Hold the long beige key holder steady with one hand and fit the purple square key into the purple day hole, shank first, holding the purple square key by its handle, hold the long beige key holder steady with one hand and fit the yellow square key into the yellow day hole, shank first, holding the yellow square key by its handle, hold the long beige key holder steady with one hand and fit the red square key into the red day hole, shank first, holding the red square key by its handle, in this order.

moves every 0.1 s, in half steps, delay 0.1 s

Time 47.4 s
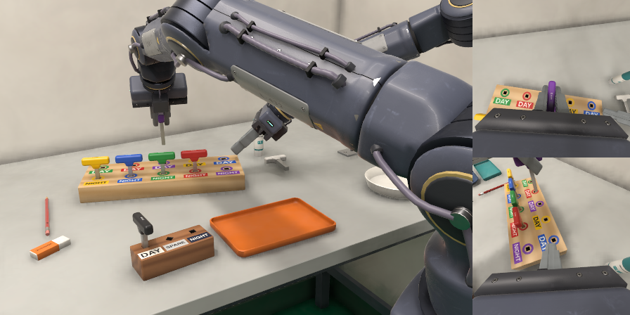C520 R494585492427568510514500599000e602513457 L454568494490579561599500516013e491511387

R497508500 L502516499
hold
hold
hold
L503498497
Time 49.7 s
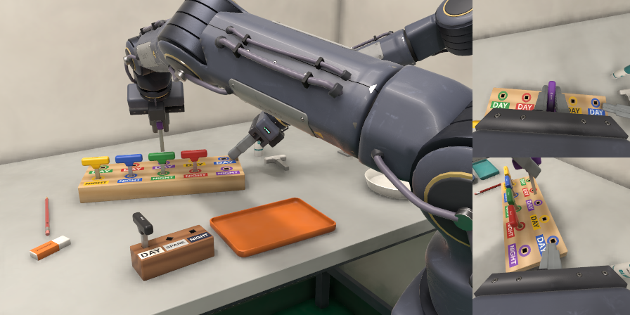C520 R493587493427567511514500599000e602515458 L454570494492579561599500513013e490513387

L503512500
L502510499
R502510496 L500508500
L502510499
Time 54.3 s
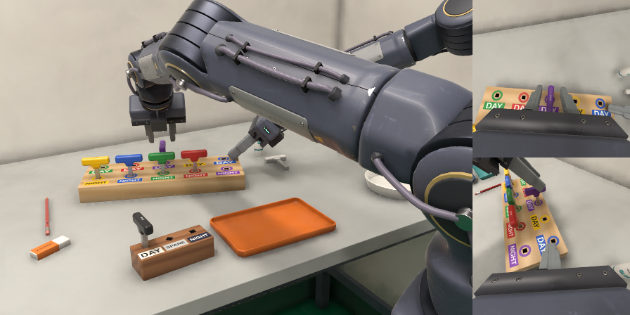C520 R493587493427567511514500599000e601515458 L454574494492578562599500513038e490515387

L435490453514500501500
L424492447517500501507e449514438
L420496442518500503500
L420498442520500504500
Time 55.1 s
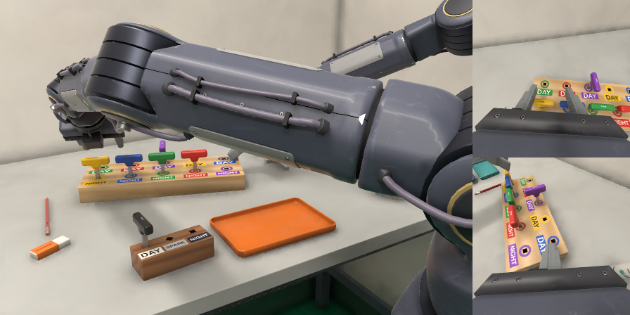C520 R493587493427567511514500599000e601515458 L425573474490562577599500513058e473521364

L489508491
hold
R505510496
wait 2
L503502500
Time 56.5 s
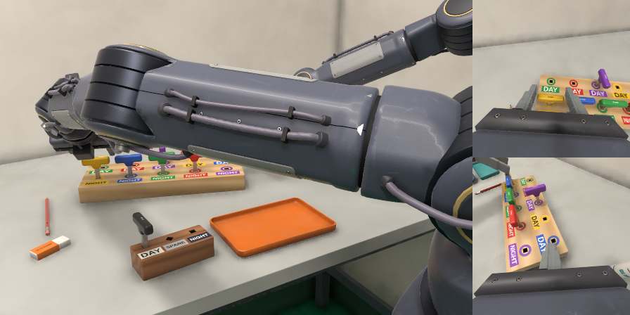C520 R493587493427567511514500599000e601515458 L423576473490561579599500513058e473525364

hold
L503498497
L503496497
hold
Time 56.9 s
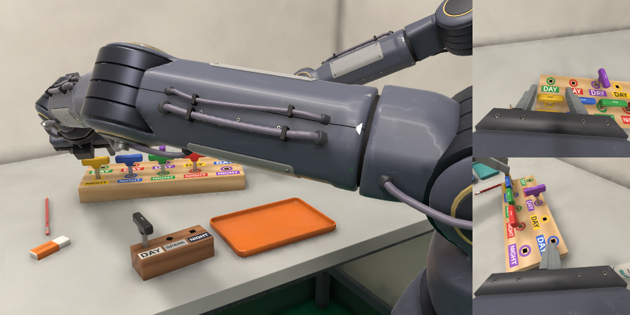C520 R493587493427567511514500599000e602515458 L423576473490561578599500513058e473524364

L503496500
R503512497 L503492500
L504488499
hold
R503510495 L502496499
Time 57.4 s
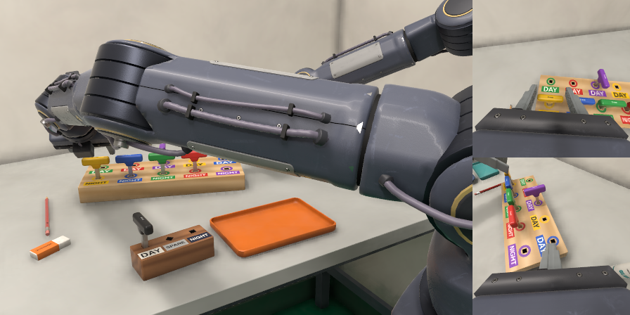C520 R493587493427567511514500599000e602515458 L423574473490561578599500513058e473523364

hold
R503512495
hold
R505510496 L502500499
L502504499
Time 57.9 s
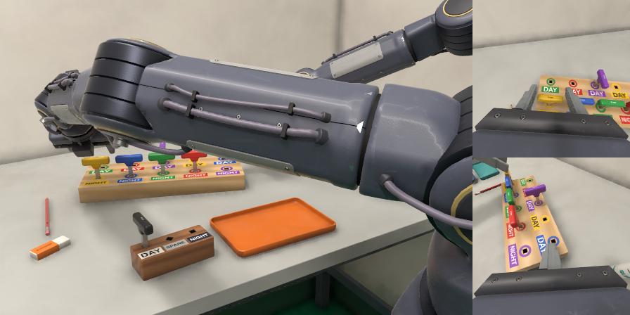C520 R493587493426567511514500599000e602515458 L423575473490561578599500513058e473523364

L502510499
R503512497 L502510499
L502510499
R505510496 L503510500
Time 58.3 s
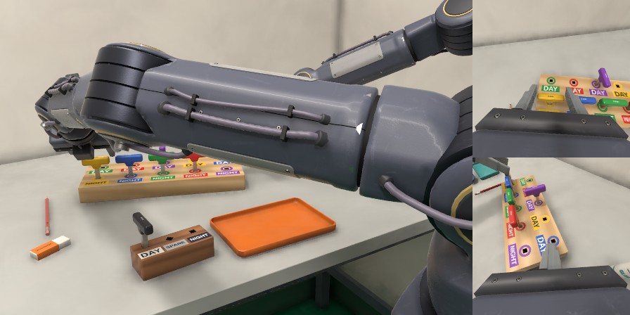C520 R493587493426567511514500599000e601515458 L423577473490561578599500513058e473525364

L503512500
L503510500
L502510499
L502510499
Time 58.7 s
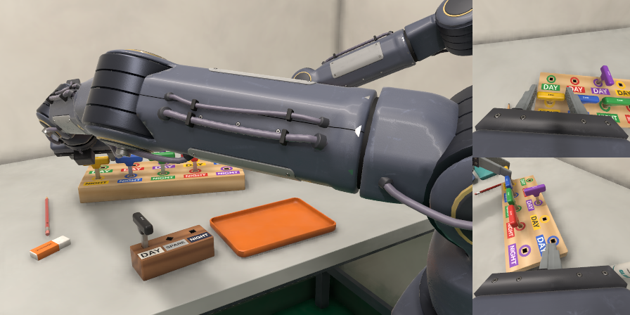C520 R493587493427567511514500599000e602515458 L423579474490561578599500513058e473526364

L502510499
L502508499
L503508497
L503506497
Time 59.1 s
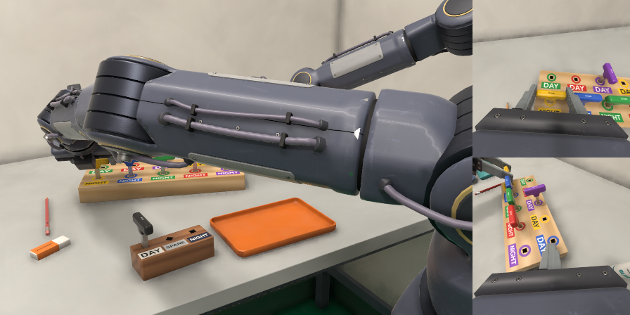C520 R493587493427567511514500599000e602515458 L423582473490561578599500513058e473528364

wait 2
L503498500500500500460
L503498500500500500460
L503498500500500500460
hold
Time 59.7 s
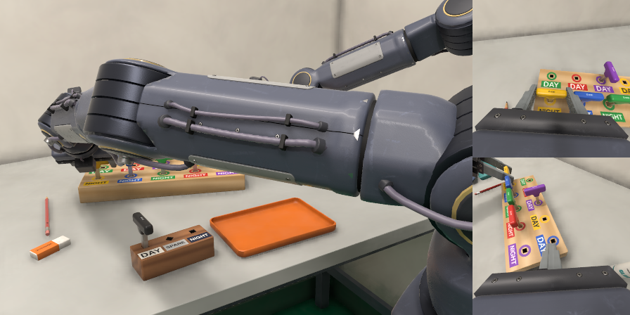C520 R493587493427567511514500599000e602515458 L423582473490561578599500513057e473528364

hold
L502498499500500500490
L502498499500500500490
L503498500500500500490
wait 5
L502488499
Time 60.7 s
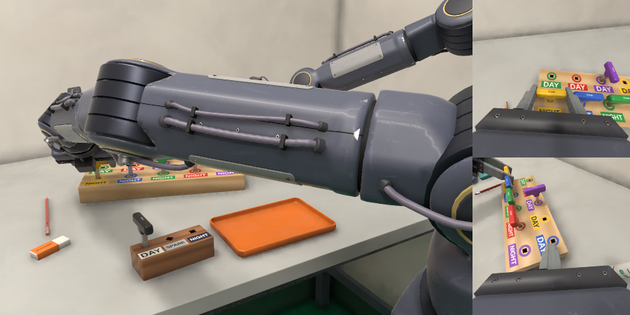C520 R493587493427567511514500599000e602515458 L423582473490562578599500513055e473528365

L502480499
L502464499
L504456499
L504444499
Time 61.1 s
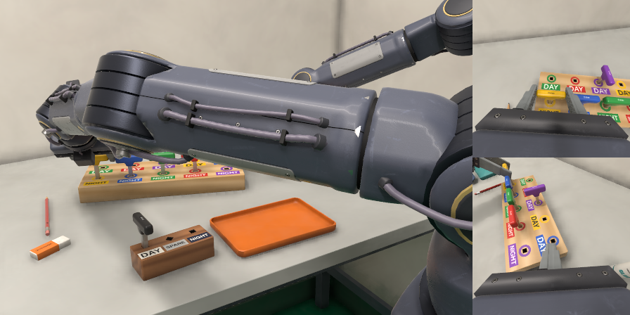C520 R493587493427567511514500599000e602515458 L423576473490561578599500513057e473524364

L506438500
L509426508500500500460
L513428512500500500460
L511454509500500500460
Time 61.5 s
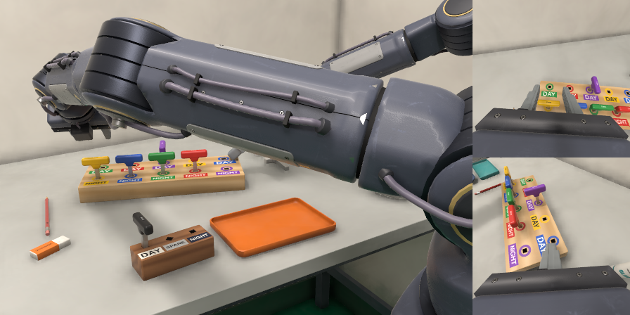C520 R493587493427567511514500599000e602515458 L424563475490561578599500513040e474516365

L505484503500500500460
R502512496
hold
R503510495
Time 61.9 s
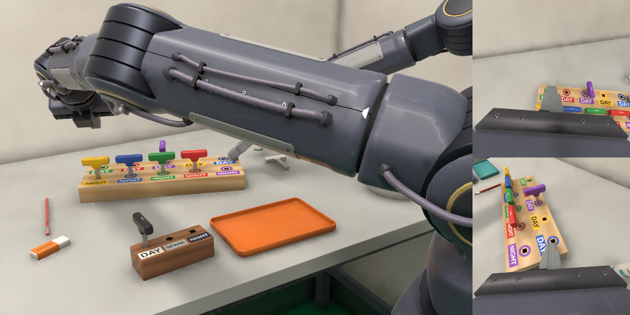C520 R493587493427567511514500599000e602515458 L425561475490562578599500513000e475515365

hold
hold
L499508493500500500540
L494522487500500500540
L492544488500500500540
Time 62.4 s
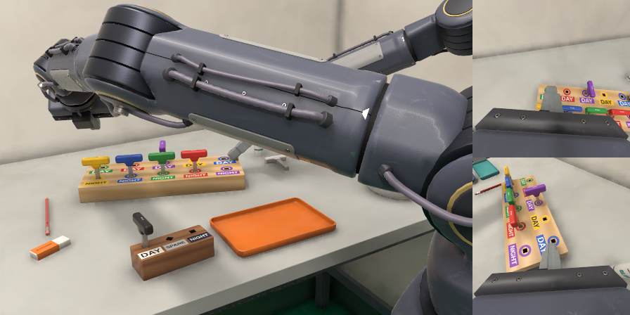C520 R493587493427567511514500599000e602515458 L424563474490562578599500513008e474516364

L498558494500500500540
L500554497500500500536
L503538497
L502516499
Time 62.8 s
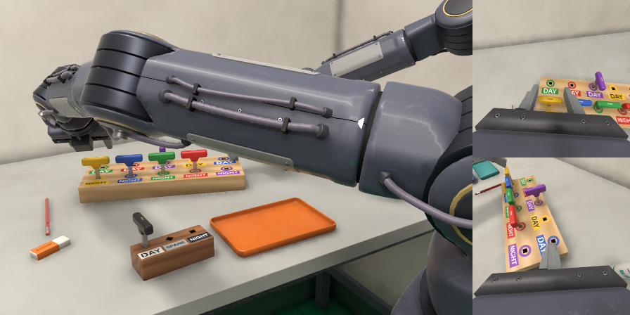C520 R493587493427567511514500599000e602515458 L423574473490562578599500513058e473522364

L504506499
hold
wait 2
L502500499
L500504500
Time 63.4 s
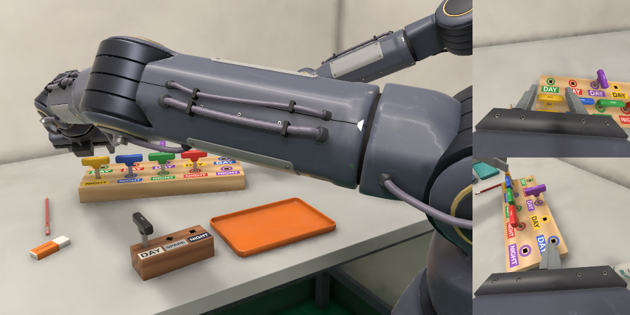C520 R493587493427567511514500599000e602515458 L423575473490562578599500513058e473523364

L502508499
L503508500
L502508499
L503510500
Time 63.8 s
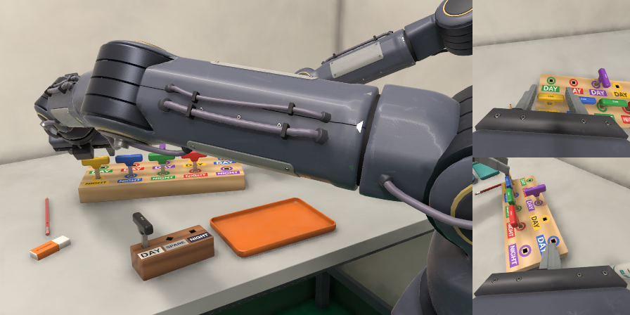C520 R493587493427567511514500599000e602515458 L423576473490562578599500513058e473524364

L502510499
L502510499
L502510499
L503512500
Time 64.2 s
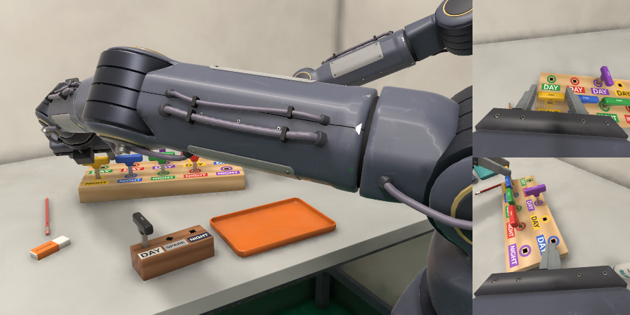C520 R493587493427567511514500599000e602515458 L423579473490562578599500513058e473526365

L502510499
L502510499
L503508497
L504506499
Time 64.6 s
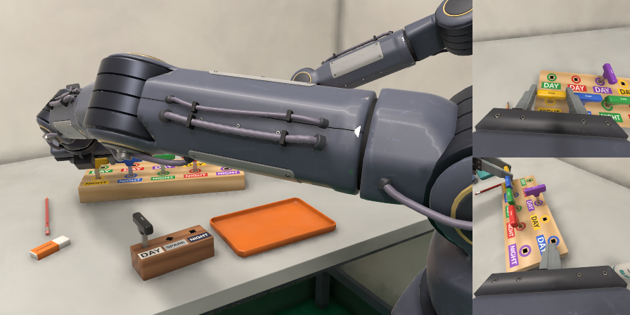C520 R493587493427567511514500599000e602515458 L423581473490562578599500513058e473527365

hold
hold
L502498499500500500460
L502498499500500500460
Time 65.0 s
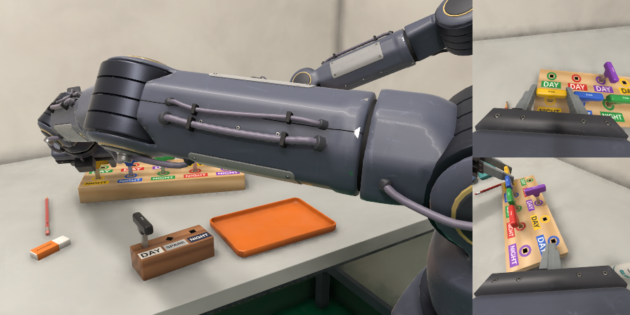C520 R493587493427567511514500599000e602515458 L423582473490562578599500513058e473528365

L502498499500500500460
L503498500500500500460
L503498500500500500490
L503498500501500502490
L503498500501500502490
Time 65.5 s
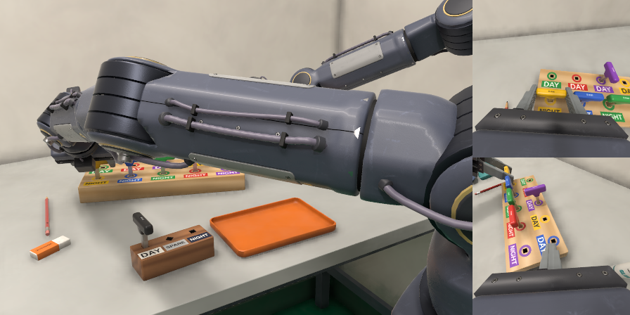C520 R493587493427567511514500599000e602515458 L423582473490562578599500513056e473528365

hold
hold
L503498500500500500500
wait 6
L503490500
L503480500
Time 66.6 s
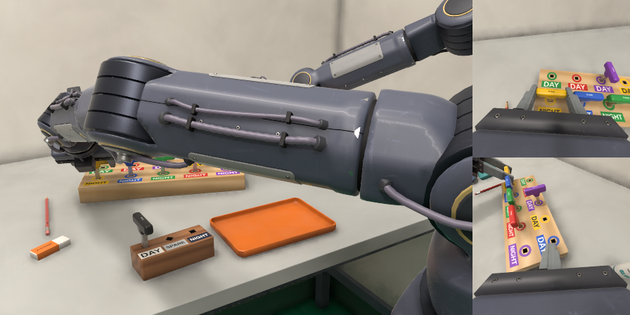C520 R493587493427567511514500599000e602515458 L423582473490562578599500513056e473527365

L504464502
L504454502
L503444500
L504436502
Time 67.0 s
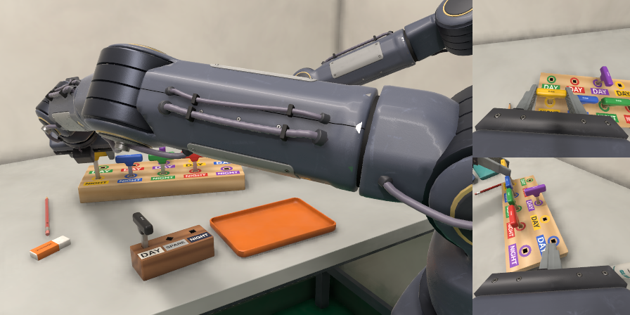C520 R493587493427567511514500599000e602515458 L423575473490562578599500513056e473522364

L509424508
L520418517
L547426533
L576444545
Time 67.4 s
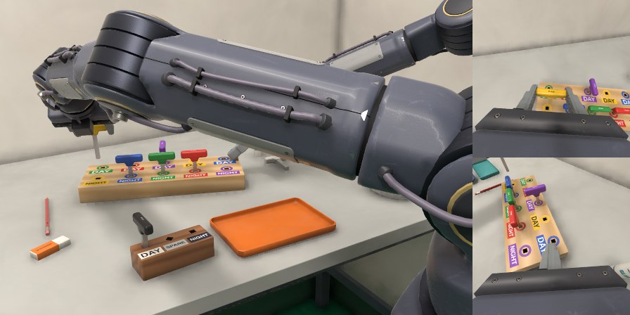C520 R493587493427567511514500599000e602515458 L425560476490561578599500513056e476513366

L596466549
L602478547
L608490544
L608498541
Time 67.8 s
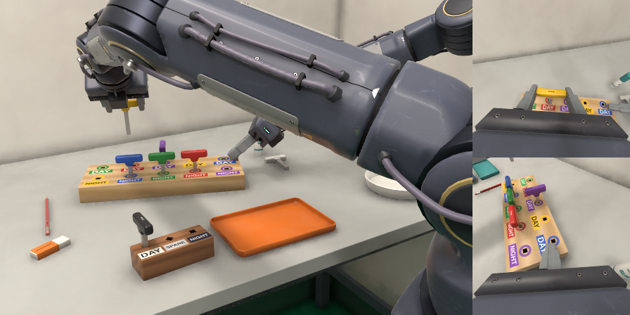C520 R493587493427567511514500599000e601515458 L444554486490561578599500513056e482502369

L606510540
L604522537
L586544528
L568558520
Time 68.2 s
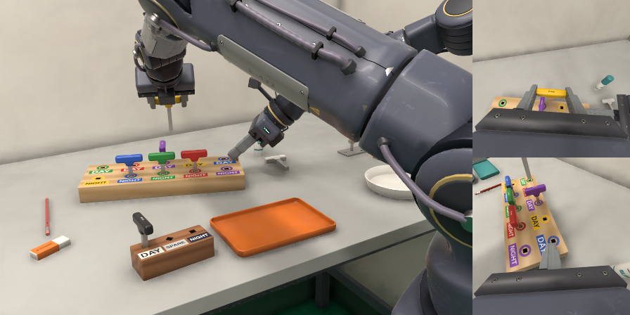C520 R493587493427567511514500599000e601515458 L465557494490561578599500513056e490496377

L538558510
L515544502
L502522499
hold
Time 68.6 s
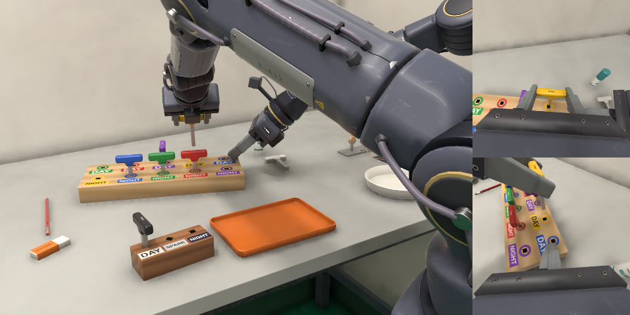C520 R493587493427567511514500599000e602515458 L472568496490561578599500513056e491499380

hold
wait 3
L500498497
hold
L500498497
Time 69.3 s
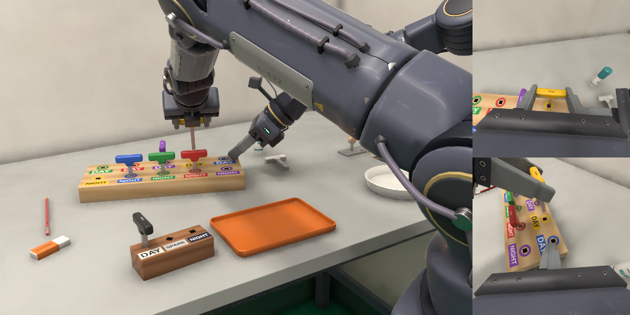C520 R493587493427567511514500599000e602515458 L471568496490561578599500513056e491499380

hold
R503512497
hold
L502502499
R503510495 L502508499
L500512497
L500512497
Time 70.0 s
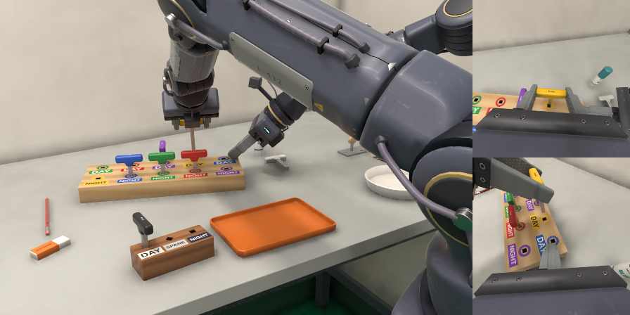C520 R493587493427567511514500599000e602515458 L471569496490561578599500513056e491499380

R502512496 L500510497
L502510499
R503510495 L502510499
L502510499
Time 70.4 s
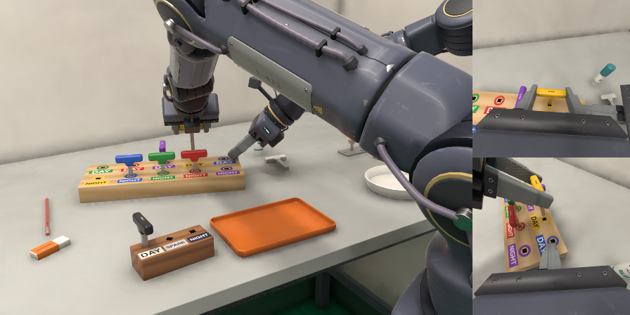C520 R493587493426567511514500599000e602515458 L471572496490562578599500513056e490501381

L502510499
L502510499
L502510499
L502510499
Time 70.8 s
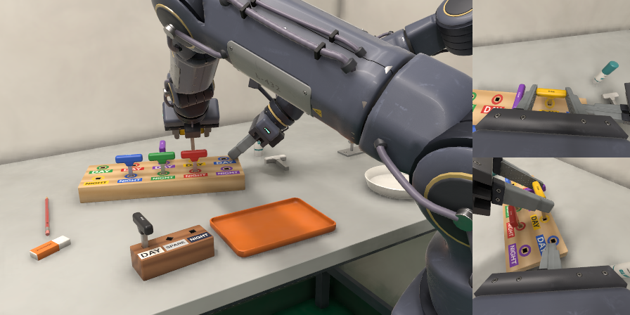C520 R493587493427567511514500599000e602515458 L471574496490561578599500513056e490502381

L502510499
L502510499
L500510500
L502510499
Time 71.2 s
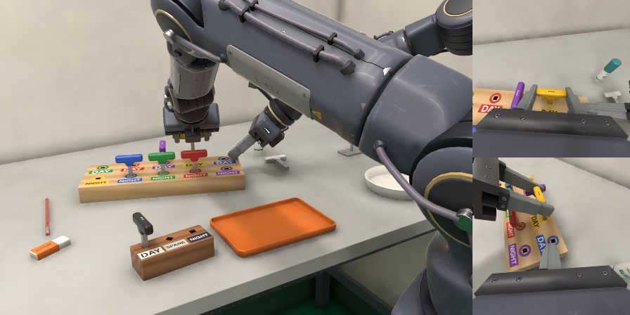C520 R493587493427567511514500599000e602515458 L471577496490561578599500513056e490503382

L502510499
L502512499
L502510499
L502510499
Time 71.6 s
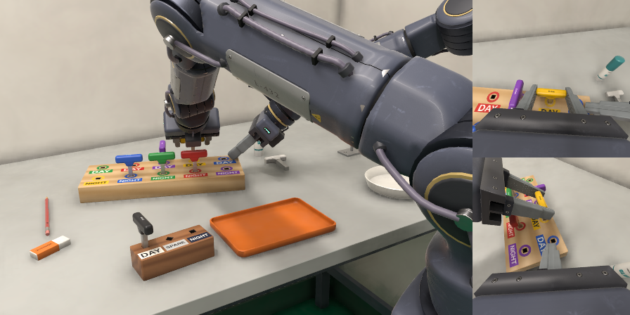C520 R493587493427567511514500599000e602515458 L471580496490561578599500513056e489505382

L502510499
L502512499
L502510499
hold
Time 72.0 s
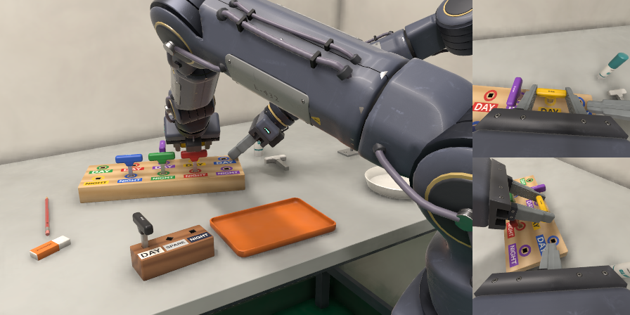C520 R493587493427567511514500599000e602515458 L471582496490562578599500513056e489506383

hold
L502502499500500500510
R502512496 L502502499500500500503
hold
hold
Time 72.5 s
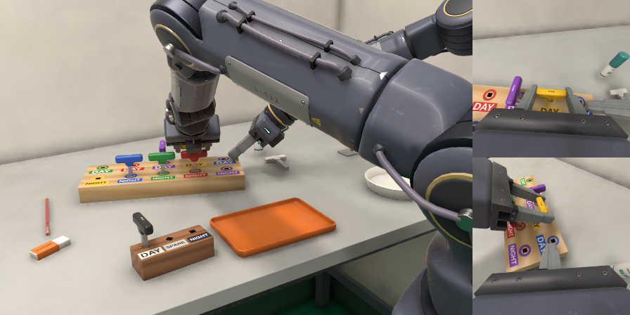C520 R493587493426567511514500599000e602515458 L471582496490561578599500513064e489507383

hold
hold
hold
hold
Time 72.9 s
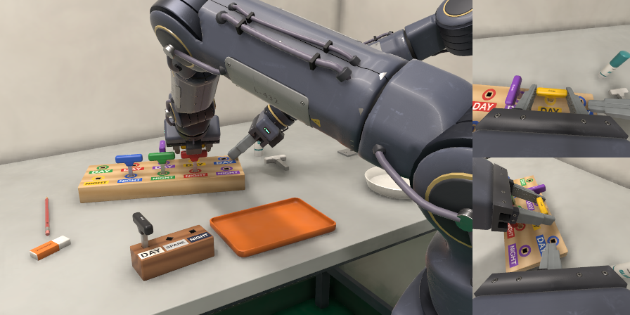C520 R493587493426567511514500599000e602515458 L471583496490561578599500513059e489507383

hold
hold
hold
hold
